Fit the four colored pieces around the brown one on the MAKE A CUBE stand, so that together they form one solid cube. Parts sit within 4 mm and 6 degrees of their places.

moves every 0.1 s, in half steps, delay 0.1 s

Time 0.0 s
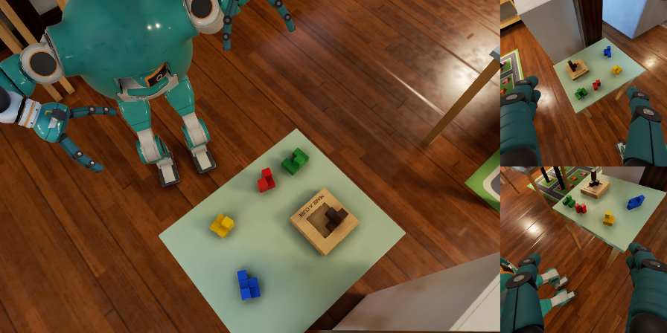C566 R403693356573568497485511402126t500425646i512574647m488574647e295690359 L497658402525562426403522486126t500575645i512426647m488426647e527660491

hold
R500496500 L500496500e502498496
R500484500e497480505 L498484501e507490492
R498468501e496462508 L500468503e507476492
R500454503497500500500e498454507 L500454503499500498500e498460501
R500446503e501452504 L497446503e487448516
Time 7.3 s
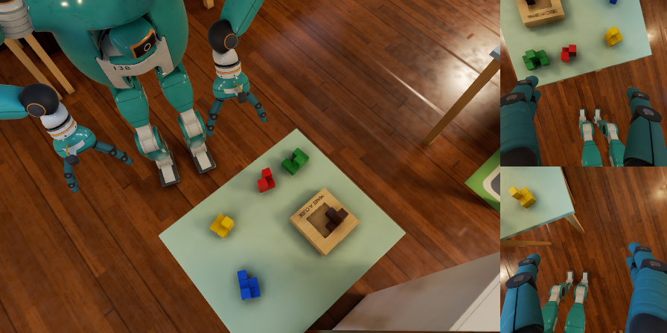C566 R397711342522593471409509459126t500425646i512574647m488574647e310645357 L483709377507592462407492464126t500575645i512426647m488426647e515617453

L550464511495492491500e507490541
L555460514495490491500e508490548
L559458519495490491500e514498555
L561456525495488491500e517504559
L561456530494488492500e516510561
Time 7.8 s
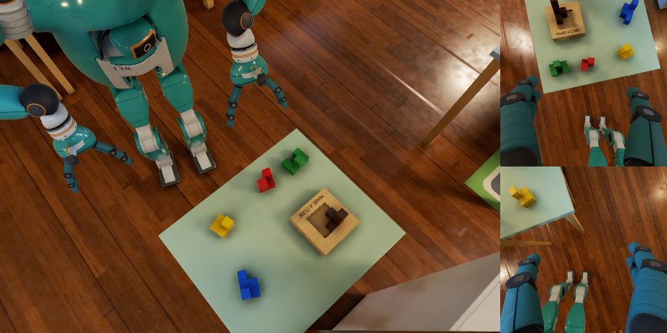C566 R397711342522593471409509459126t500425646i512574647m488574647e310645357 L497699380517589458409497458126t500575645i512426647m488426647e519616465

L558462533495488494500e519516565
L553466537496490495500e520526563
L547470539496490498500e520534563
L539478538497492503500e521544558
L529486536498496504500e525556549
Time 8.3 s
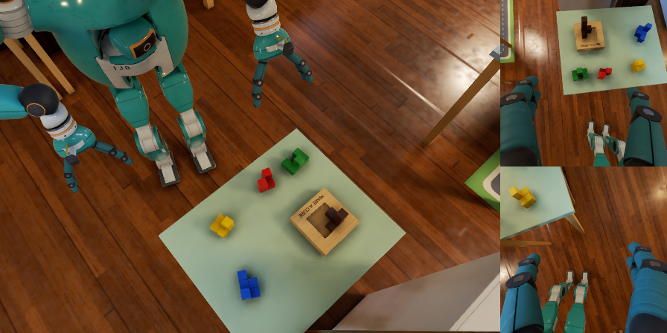C566 R397711342523593471409509459126t500425646i512574647m488574647e310645357 L513688389525586456414499449126t500575645i512426647m488426647e525622484

L521494532499496506500e524562539
L524514527499492508500e524568529
L522534518499488511500e525576515
L513542507500488513500e525580503
L499544496500492513500e521578485
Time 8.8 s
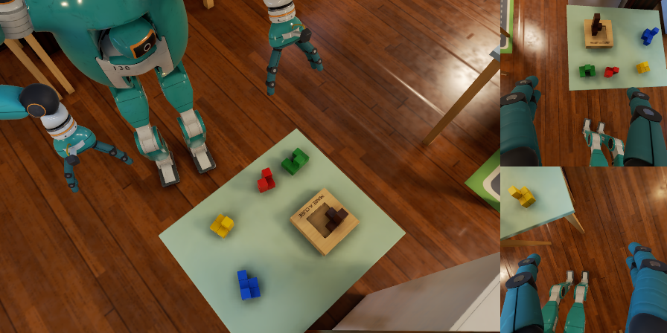C566 R397711342522593471409509459126t500425646i512574647m488574647e310645357 L520690398522587456418491443126t500575645i512426647m488426647e532641494

L487548487503496513500e521578475
R500498500 L475544479502500512500e514572463
L463542473503504510500e512570451
L452536467503508507500e509562441
L445536464505512506500
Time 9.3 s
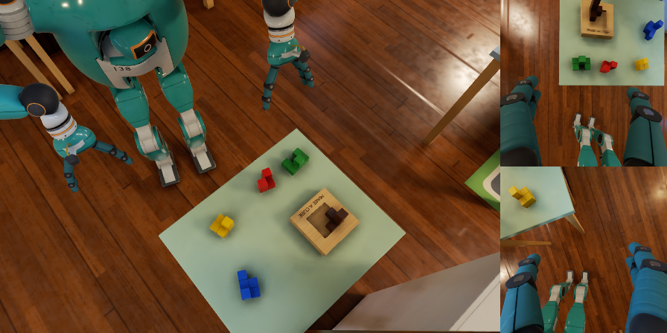C566 R397711342522593471409509459126t500425646i512574647m488574647e310645357 L515702394512590458421483441126t500575645i512426647m488426647e537662486

L440532464505514503500
L439522462504514502500
L437518466503516500500e492528429
L439514470503516497500e490516434
L442510473505514496500e490512434
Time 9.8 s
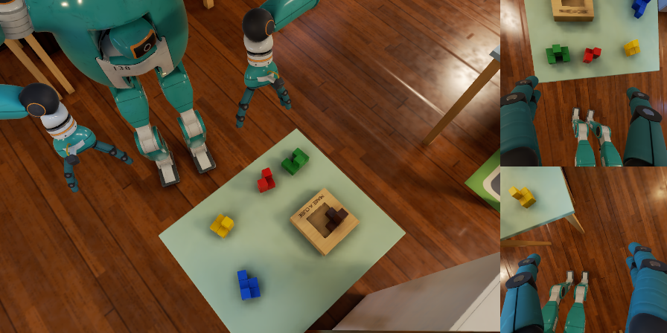C566 R397711342522593471409509459126t500425646i512574647m488574647e310645357 L498710384504592461415483451126t500575645i512426647m488426647e536675466

L447508476502514496500e488510440
L454504481502514496500e488508450
L459500484502512496500e486502454
L467502488501510494500e490500462
L475502492501506494500e492500471
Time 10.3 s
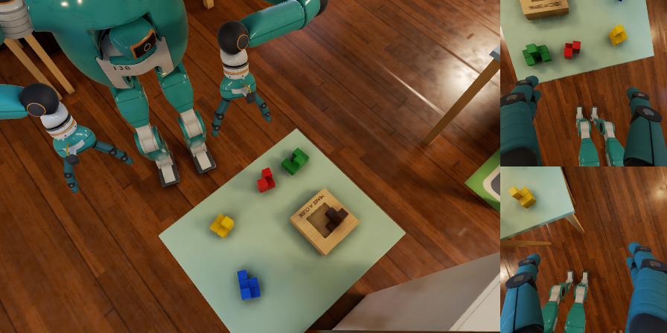C566 R397711342522593471409509459126t500425646i512574647m488574647e310645357 L484712378503593463408488462126t500575645i512426647m488426647e533677450

L482500494500504497500
L491496495
L497502500500502500500
hold
L500500500
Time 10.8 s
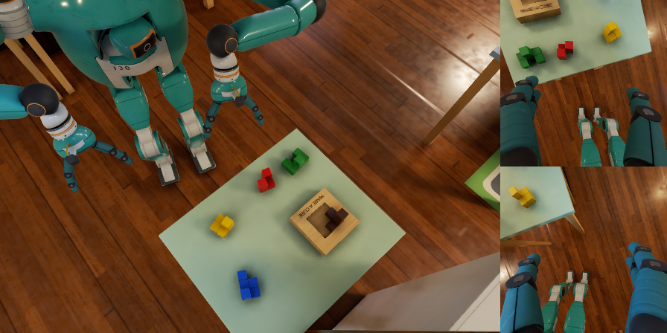C566 R397711342522593471409509459126t500425646i512574647m488574647e310645357 L480712376505593463407491466126t500575645i512426647m488426647e531677446

hold
hold
B506502504
B517506512
B528511520
B538515527
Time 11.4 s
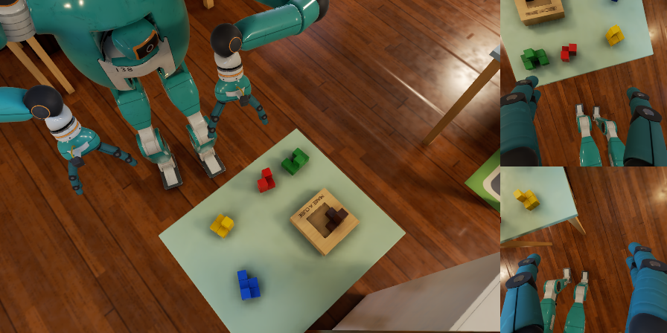C566 R402711339523593471410509457126t500425646i512574647m488574647e314645353 L485711375506592462407491464126t500575645i512426647m488426647e534677445

B547519533
B553522538
B557523540
B558524541
B558524541
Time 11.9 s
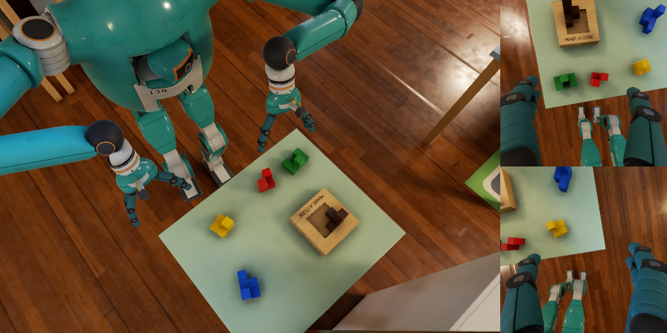C566 R441711320527593475417509445126t500425646i512574647m488574647e349645324 L518712367510593464413491451126t500575645i512426647m488426647e555677444

B554522539
B548519535
B541516530
B532513523
B521509515
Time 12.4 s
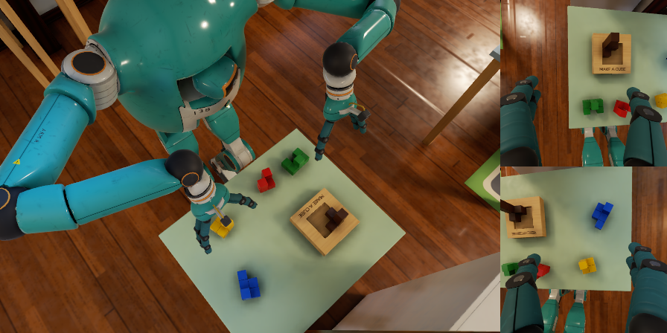C566 R482711307530593479425509434126t500425646i512574647m488574647e392645297 L552712363515593466421491440126t500575645i512426647m488426647e578677445

B510504507
hold
hold
hold
hold
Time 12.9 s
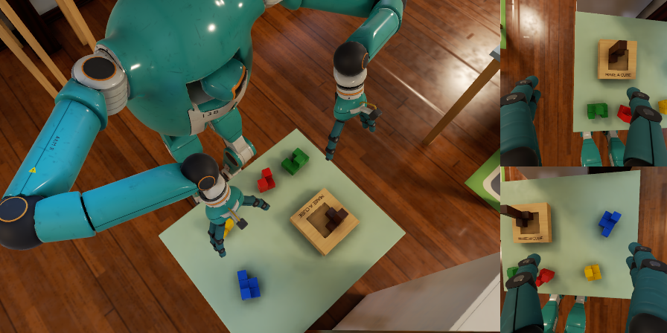C566 R487711306530593479426509433126t500425646i512574647m488574647e401645292 L556712364516593466422491438126t500575645i512426647m488426647e583677446

hold
hold
hold
E496503
E476519
E445543
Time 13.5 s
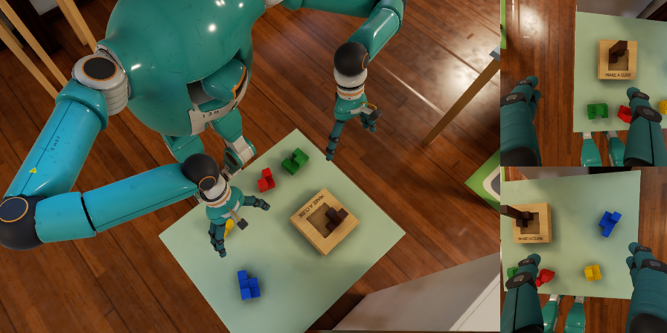C566 R487711306530593479426509433126t500425646i512574647m488574647e400645292 L556712364516593466422491438126t500575645i512426647m488426647e583677446

E417566
E404575
E414568
E443545
hold
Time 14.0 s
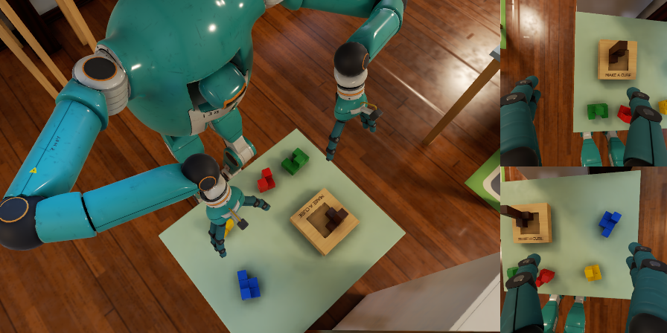C566 R487711306530593479426509433126t500425646i512574647m488574647e401645292 L556712364516593466422491438126t500575645i512426647m488426647e583677446

hold
hold
hold
hold
hold
R502500504516508493500t500503500i500497500m500497500 L477514493507504504500t500497500i500503500m500503500
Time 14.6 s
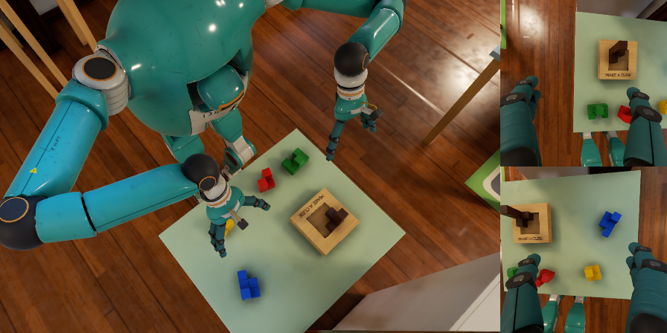C566 R487711306530593479426509433126t500425646i512574647m488574647e401645292 L556712364516593466422491438126t500575645i512426647m488426647e583677446

R505500507533518486500t500512500i500488500m500488500 L450530484516508506500t500488500i500512500m500512500
R504500508547524479500 L429542476523512509500t500488500i500512500m500512500
R505502510556528474500t500510499i500489499m500489499 L415548473527514512500t500489500i500511500m500511500e478516405
R505500512560532472500t500507499i500490499m500490499 L411552472529514512500t500493500i500511500m500511500e474506401
R507500514563532472500t500506500i500489500m500489500 L410552470531514513500t500494500i500511500m500511500e466500401
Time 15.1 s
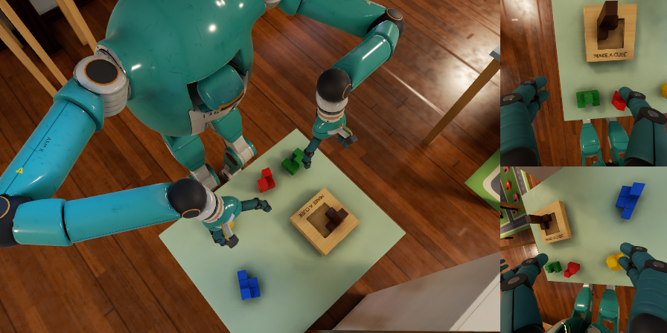C566 R489711309545589508420544460105t500438645i512560647m488560647e391647294 L539722359506598483417495445105t500562646i512439647m488439647e580682429

R507502514563530472500t500506500i500488500m500488500 L410552470531514513500t500495500i500511500m500511500e460502405
R505502515562530474500t500506500i500488500m500488500 L410554470528514513500t500494500i500511500m500511500e450516410
R505502515562532474500t500507500i500495500m500495500 L408556472528514513500t500493500i500504500m500504500
R507502514560532472500t500508500i500495500m500495500 L410552473528514513500t500492500i500504500m500504500e435520419
R505502512552528476500t500509500 L424544475525512511500t500492500i500504500m500504500e443502431
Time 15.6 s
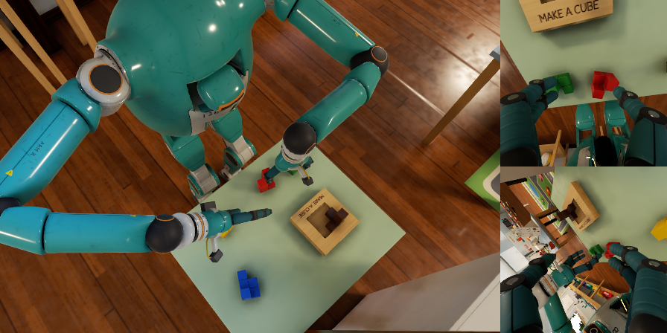C566 R491711313572560535432571518082t500447645i512546646m488546646e379654298 L513737352493599513410499456083t500553646i512453647m488453647e567685403

R504502511538520483500t500501500i500496500m500496500 L445534482518510507500t500500499i500503500m500503500
R504500508522510490500t500512500i500487499m500487499 L468518491509506505500t500488499i500513499m500513499
Rt500503500i500499500m500499500 Lt500498500i500501500m500501500
Rt500506500i500497500m500497500 Lt500497500
Rt500498500i500506501m500506501
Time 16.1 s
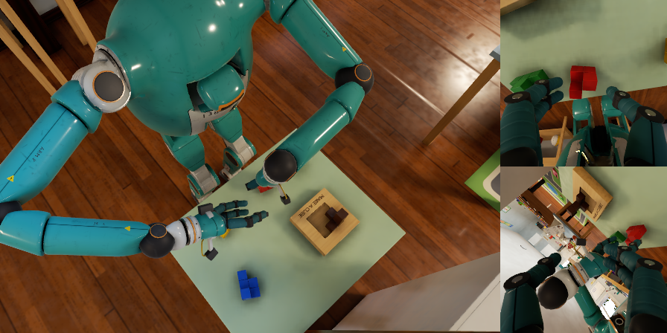C566 R492711315582543537444571543064t500457646i512538646m488538646e374662300 L503743349490596524408500462066t500543646i512461647m488461647e557686392

R500502500i500504500m500504500
hold
hold
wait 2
L499526507t500495500i500505500m500505500
L496552515
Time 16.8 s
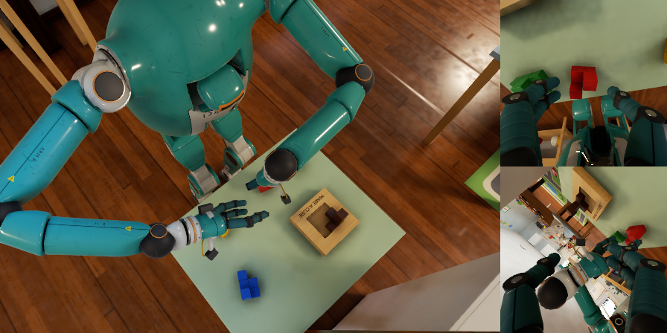C566 R492711315582543537444571543070t500456646i512543646m488543646e374662300 L503743349489596524408499462071t500545646i512457647m488457647e557686392

R500502500 L493560518
L494554516t500495500i500505500m500505500
L497532510t500495500i500505500m500505500
L497510503t500495500i500505500m500505500
Lt500495500i500505500m500505500
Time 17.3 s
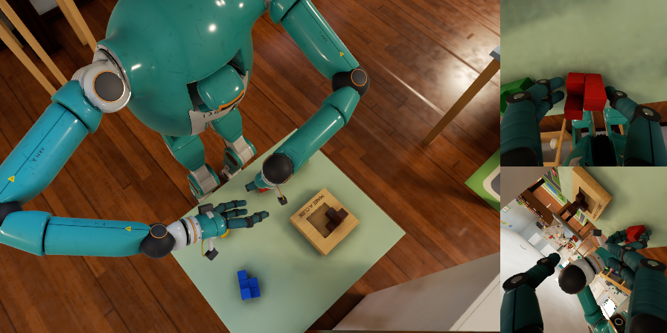C566 R492711315582543537444571543070t500456646i512543646m488543646e374662300 L502756353489596524408499462057t500538646i512464647m488464647e556693395

Lt500495500i500505500m500505500
Lt500495500i500506500m500506500
Lt500495500i500506500m500506500
Lt500493499i500505499m500505499
Lt500479494i500515496m500515496
Lt500467487i500525492m500525492
Lt500463484i500528490m500528490
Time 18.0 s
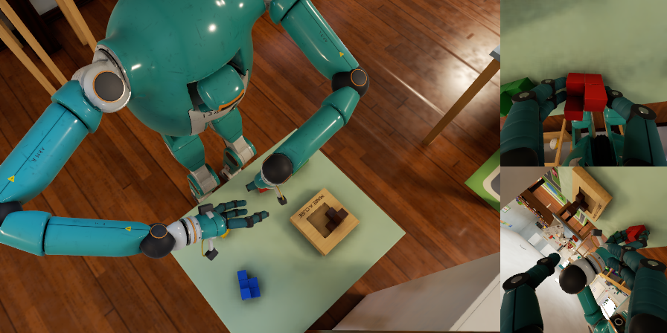C566 R492711315582543537444571543070t500456646i512543646m488543646e374662300 L501756353489596524408499462045t500532646i512470647m488470647e556693395

R502498501 L501496498t500463484i500529490m500529490
R506494505 L500478500
R511492509 L500454500499500502500
R518488513 L503428497495500503500
R524484515 L507414495489500504500
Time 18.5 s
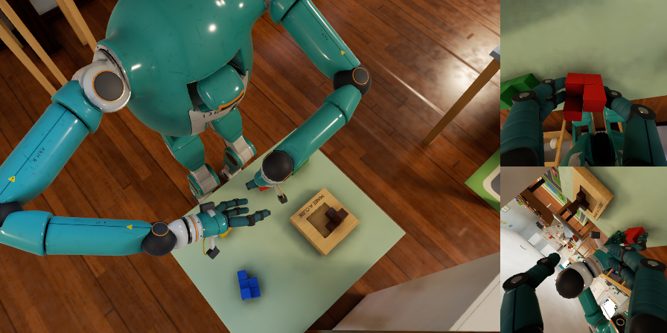C566 R493710316582543537444571543070t500456646i512543646m488543646e375662299 L501751353489597524408499462043t500530645i512470647m488470647e557691395

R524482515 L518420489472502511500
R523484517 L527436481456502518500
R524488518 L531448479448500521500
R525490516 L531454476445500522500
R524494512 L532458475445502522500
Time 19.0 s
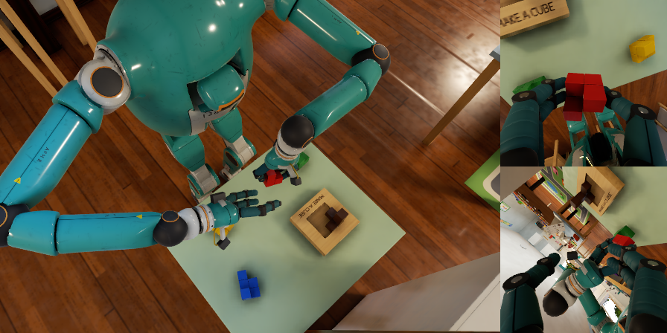C566 R500706320582543537444571543070t500456646i512543646m488543646e381660297 L507731348477597493409476466043t500530645i512470647m488470647e570684407

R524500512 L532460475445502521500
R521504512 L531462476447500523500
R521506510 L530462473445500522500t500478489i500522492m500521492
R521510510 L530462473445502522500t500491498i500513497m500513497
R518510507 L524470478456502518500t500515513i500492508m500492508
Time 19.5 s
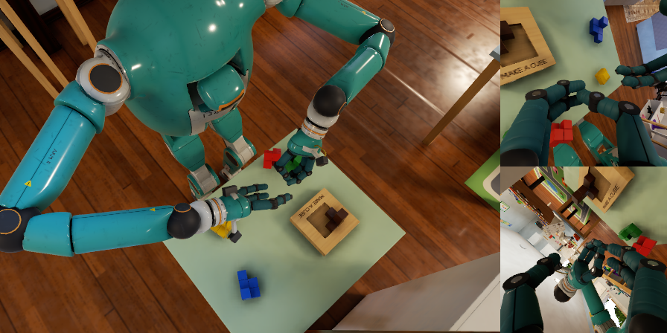C566 R506706324582542538444571543070t500456646i512543646m488543646e387659294 L515719340459574447417445488000t500499633i512495639m488495639e577691432

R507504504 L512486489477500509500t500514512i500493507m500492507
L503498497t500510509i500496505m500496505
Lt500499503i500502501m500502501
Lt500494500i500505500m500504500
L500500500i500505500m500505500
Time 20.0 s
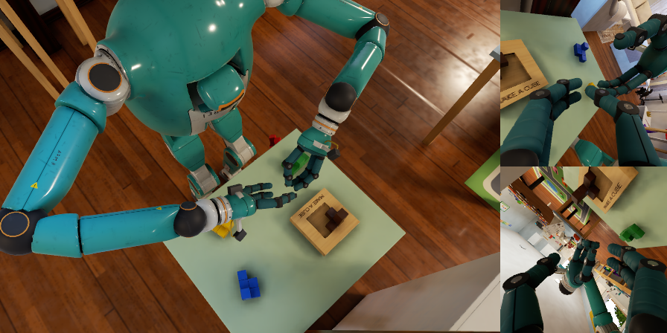C566 R508707324582542537444571543070t500456646i512543646m488543646e390659293 L518715336453558433422438500003t500510646i512490647m488490647e577695441

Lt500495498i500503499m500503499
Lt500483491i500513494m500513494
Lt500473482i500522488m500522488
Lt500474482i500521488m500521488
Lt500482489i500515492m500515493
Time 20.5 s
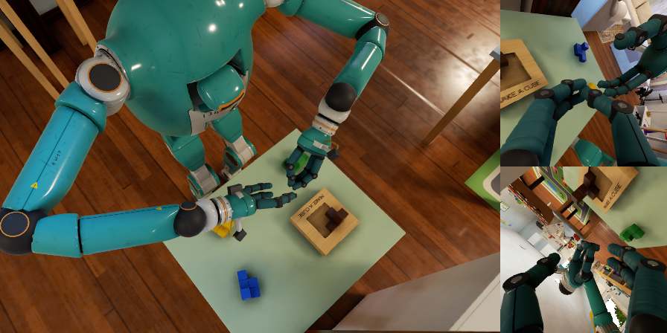C566 R508707325582542537444571543070t500456646i512543646m488543646e390659293 L518715336453558433422438500000t500501643i512497645m488497645e577695441

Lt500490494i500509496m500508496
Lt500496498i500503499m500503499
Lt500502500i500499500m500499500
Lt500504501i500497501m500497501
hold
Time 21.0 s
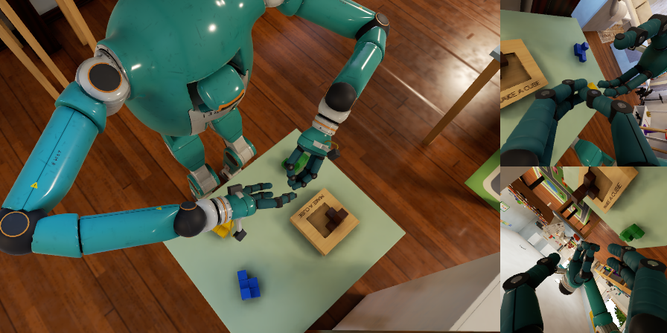C566 R508707325582542537444571543070t500456646i512543646m488543646e390659293 L518715336453558433422438500000t500501643i512497646m488496645e577695441

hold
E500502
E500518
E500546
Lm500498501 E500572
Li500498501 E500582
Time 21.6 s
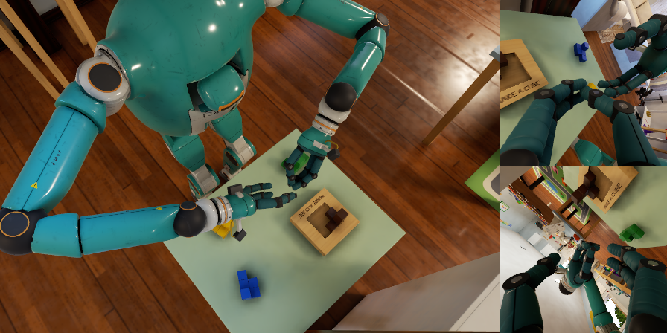C566 R509707325582542537444571543070t500456646i512543646m488543646e390659293 L518715336453558433422438500000t500503643i512496646m488495646e577695441

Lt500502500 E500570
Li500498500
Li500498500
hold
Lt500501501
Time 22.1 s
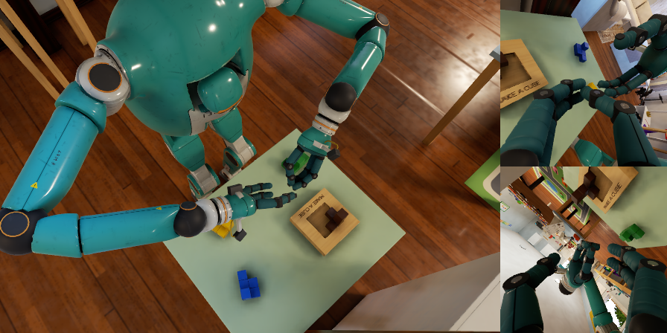C566 R509707325582542537444571543070t500456646i512543646m488543646e390659293 L518715336453558433422438500000t500504643i512495646m488494646e577695441

hold
Lt500500501m500501500
Li500501500
Rt500493500i500507500m500507500 L509498508503496497500t500503502i500498502m500498501
Rt500485500i500515500m500515500 L533496526513486488500t500524508i500476507m500476506
Rt500478500i500523500m500523500 L558492546525476479500t500556506i500448505m500449505
Rt500476500i500521501m500521501 L578490563535466472500t500566499i500439499m500439500
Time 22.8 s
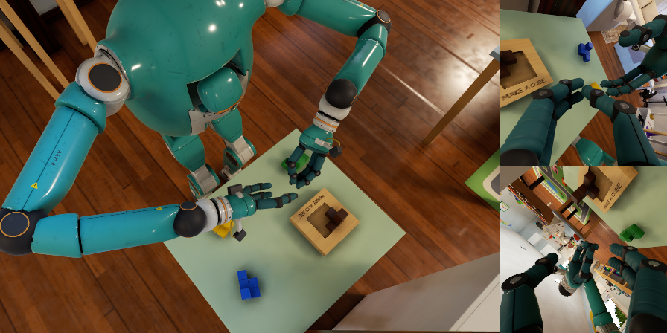C566 R509707324582542538444571543082t500450646i512549647m488549647e390659293 L521715339459563434419441494003t500509646i512489649m488490648e578693442

R496500507497494500500t500484500i500514500m500514500 L591490572540460466500t500551494i500451494m500451494
R484498525487480502500i500510500m500510500 L595490573541458464500t500527493
R472500542478464505500t500496499 L589490571541460467500i500489496
R464510551465450507500 L573492559533466473500t500503499
R461520549455444509500i500501500m500501500 L554496541525476479500
